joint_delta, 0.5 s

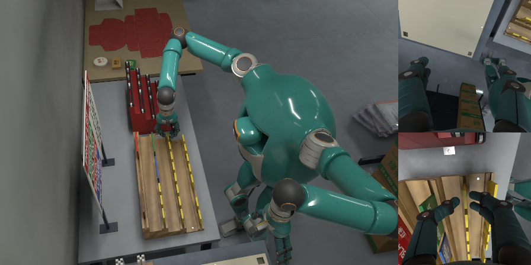R joints 75 81 -74 125 -95 76 76, 369 -278 885, 0 -1 -100, -97 25 0, 17, tips 0 -18 145, 12 16 146, -12 17 147. L joints 117 108 -81 113 -64 105 -57, 332 407 1155, 0 0 -100, 0 -100 0, 126, tips 0 75 145, 12 -74 147, -12 -74 147. Torso joints 474. Base. Camera 717 689 2083, -30 -58 -76, -90 42 4

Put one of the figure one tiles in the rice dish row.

R487492494497482490507483t500510500i500493500m500490500 B500500500
